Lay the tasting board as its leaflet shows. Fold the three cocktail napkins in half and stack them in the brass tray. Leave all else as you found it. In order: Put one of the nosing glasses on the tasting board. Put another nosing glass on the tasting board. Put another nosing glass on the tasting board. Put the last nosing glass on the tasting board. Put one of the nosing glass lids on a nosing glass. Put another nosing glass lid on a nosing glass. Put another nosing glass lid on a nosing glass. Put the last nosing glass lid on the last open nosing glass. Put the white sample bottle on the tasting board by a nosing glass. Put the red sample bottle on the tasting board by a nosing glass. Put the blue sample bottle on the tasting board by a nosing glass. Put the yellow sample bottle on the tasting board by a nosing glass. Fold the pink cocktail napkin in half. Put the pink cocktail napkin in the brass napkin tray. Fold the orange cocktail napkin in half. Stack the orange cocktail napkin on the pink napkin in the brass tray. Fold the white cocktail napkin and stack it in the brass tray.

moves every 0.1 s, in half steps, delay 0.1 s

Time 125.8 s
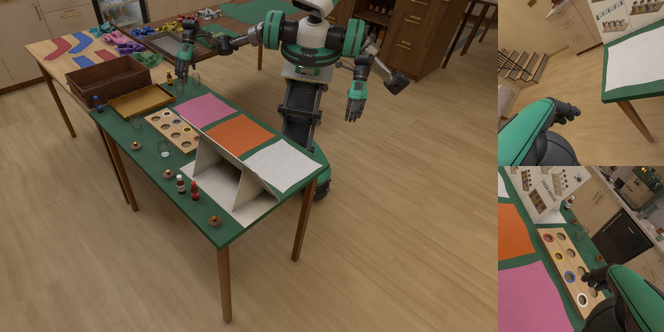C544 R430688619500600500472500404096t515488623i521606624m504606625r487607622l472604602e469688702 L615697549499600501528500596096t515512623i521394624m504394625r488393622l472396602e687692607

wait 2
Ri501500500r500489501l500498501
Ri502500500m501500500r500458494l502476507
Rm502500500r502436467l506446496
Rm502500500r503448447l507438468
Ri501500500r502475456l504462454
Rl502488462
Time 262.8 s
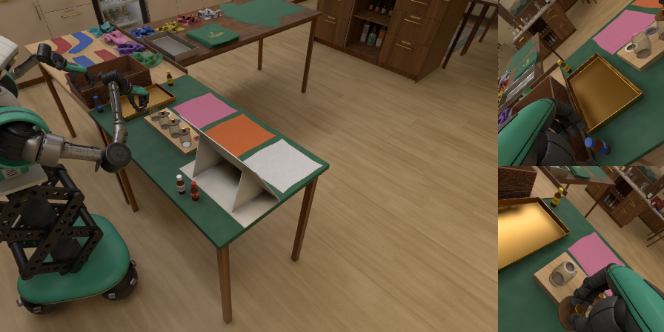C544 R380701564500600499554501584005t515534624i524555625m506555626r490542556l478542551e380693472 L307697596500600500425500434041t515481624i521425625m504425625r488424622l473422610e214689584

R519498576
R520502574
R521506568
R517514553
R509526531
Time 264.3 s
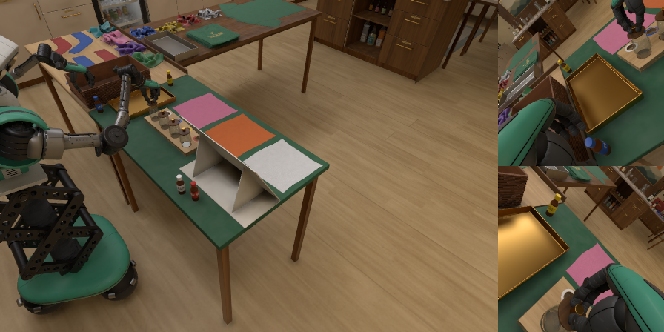C544 R386706586500600500554500584006t516534624i524556626m506554625r490542556l478542551e375688485 L307697596500600500425500434041t515481624i521425625m504425625r488424622l473422610e214690584

Rt500507498i499495498
R502502496
R501504498
R500506500
R500506500
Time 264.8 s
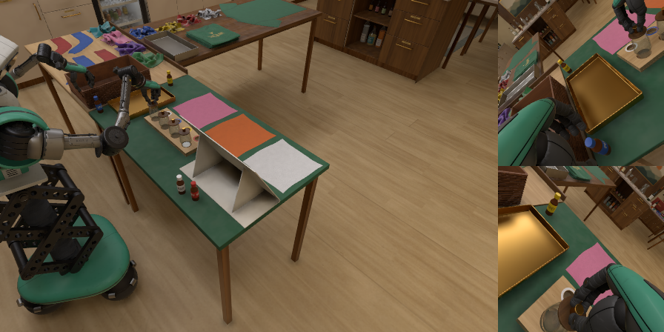C544 R386707585500600500554500584006t516534624i524556626m506554625r490542557l478542552e375689484 L307697596500600500425500434041t515481624i521425625m504425625r488424622l473422610e214690584

R500506500
R500506500
R498506499
R498506499
R500506500
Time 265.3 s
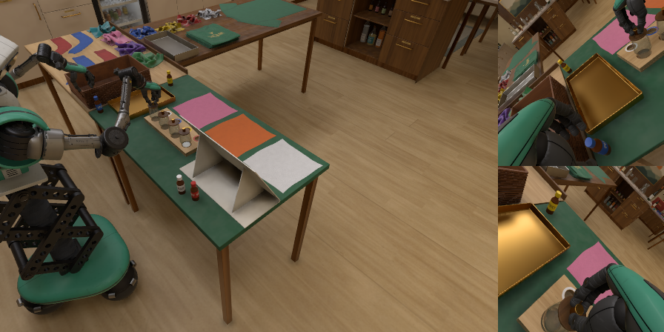C544 R386709585500600500554500584006t516534624i524556626m506554625r490542557l478542552e374690484 L307697596500600500425500434041t515481624i521425625m504425625r488424622l473422610e214690584

R500506500
R500506500t499507498
R500506500
hold
hold
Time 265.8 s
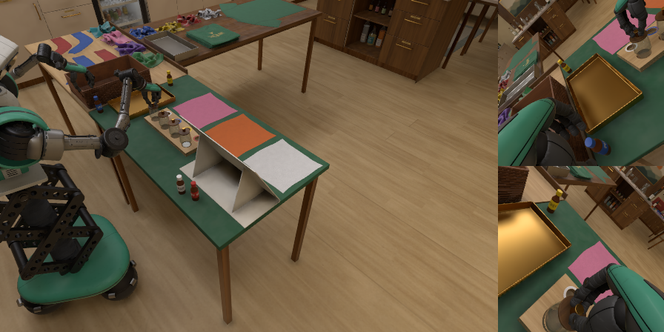C544 R386710585500600500554500584005t515534624i524555625m506554625r490542557l478542552e374690484 L307697596500600500425500434041t515481624i521425625m504425625r488424622l473422610e214689584

Rt500503499i500498499m500499499
Rt501500500i500500501m500499500
Rt500499500i500501500m500501500
Rt500499500i500502500m500502500
Rt500498500i500503500m500503500
Rt500497500i500504500m500503500
Rt500491500i500512500m500512500r500498502l500500501
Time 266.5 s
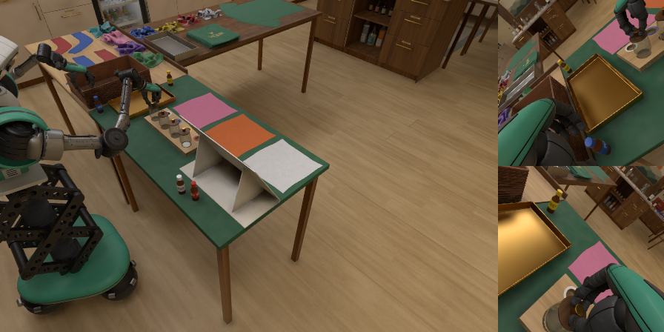C544 R386710585500600500554500584012t515531624i524558625m506558625r490542557l478542552e374690484 L307697596500600500425500434041t515481624i521425625m504425625r488424622l473422610e214690584

Rt500485499i500517499m500515500r500499504l501497503
Rt500484499i500519499l501497504
Rt500490500i499515499r500500502l500499502
Rt500501500i500505500m501504500r500500502l500500502
Rt500505501i500496501m501503501r500500502l501499502
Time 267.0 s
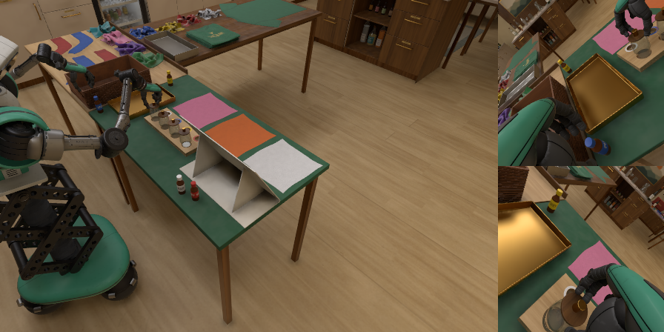C544 R386711585500600500554500584043t515517624i523578624m506572625r490541562l478539556e374690484 L307697596500600500425500434041t515481624i521425625m504425625r488424622l473422610e214690584

Rt500506500r500500502l501500502
Ri500495501r500500502l501500502
Rr500500502
Rr500500502l500500502
Ri500499500
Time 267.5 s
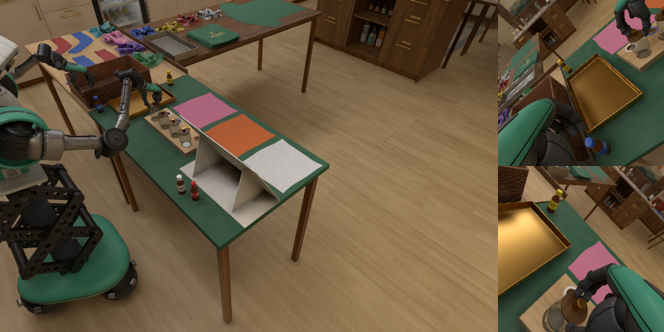C544 R386710585500600500554500584036t515522624i524572626m507573625r490541565l479539559e374690484 L307697596500600500425500434041t515481624i521425625m504425625r488424622l473422610e214690584

Rr500499501
Rr500499501
hold
Rm500500501
R500498500t500498501i500502500m500503501
R500492500
R500478500
R500460500t500499500m500501500
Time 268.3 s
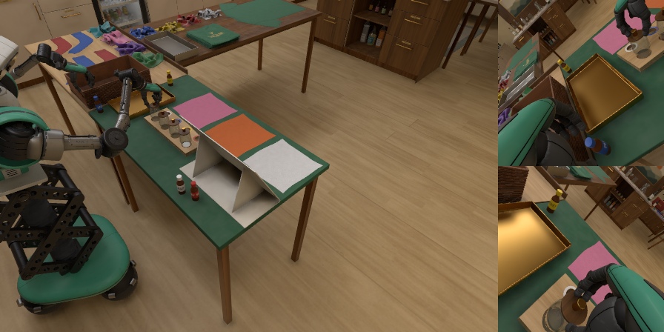C544 R386710585500600499555500584039t515520625i524574626m507575626r490540566l479539559e374690484 L307697596500600500425500434041t515481624i521425625m504425625r488424622l473422610e214690584

R499448488500502500500m500499500e513478500
R501448465499504502500m500499499e519484483
R505460438500508500500
R506480414500510500500
R504496400499512502500
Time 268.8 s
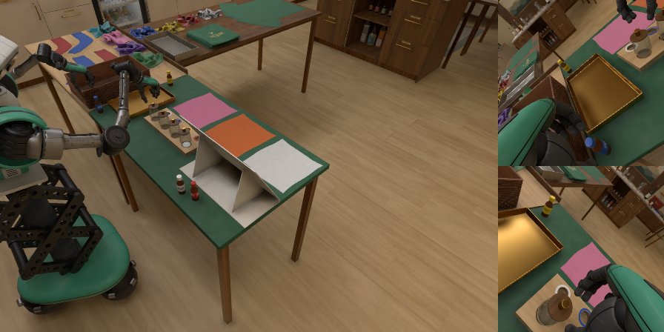C544 R387699577500600500558500582040t515519625i524574626m507574625r490540566l479539559e379689478 L307697597500600500425500434041t515481624i521425625m504425625r488424622l473422610e214689584

R505500393499514502500
R505500393497514501500
R505500393497514501500
R504500395497514501500
R505500393497514501500
